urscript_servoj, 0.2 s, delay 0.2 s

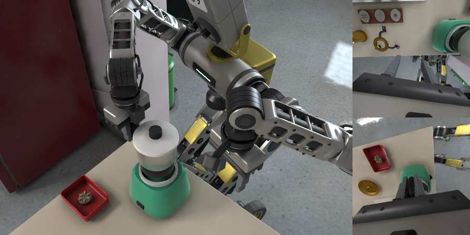R joints 135 -8 -115 66 -38 86 -45, 413 84 959, 0 0 -100, -96 -28 0, 16. L joints 166 70 -129 108 -57 115 -142, 303 355 1007, 0 0 -100, 2 -100 0, 55. Torso joints 219. Base. Camera 624 630 1609, -38 -59 -72, -84 55 0
servoj([2.3479, -0.1370, -2.0018, 1.1525, -0.6595, 1.5037, -0.7785]) # right
rq_move(218) # right
servoj([2.9011, 1.2172, -2.2524, 1.8871, -0.9920, 2.0138, -2.4728]) # left
rq_move(129) # left
set_torso([0.219])
set_base([0.000, 0.000, 0.0000])

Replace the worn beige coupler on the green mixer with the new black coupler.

servoj([2.3360, -0.1260, -2.0050, 1.1850, -0.6669, 1.4706, -0.7676]) # right
rq_move(255) # right
servoj([2.9007, 1.2172, -2.2517, 1.8879, -0.9920, 2.0136, -2.4720]) # left
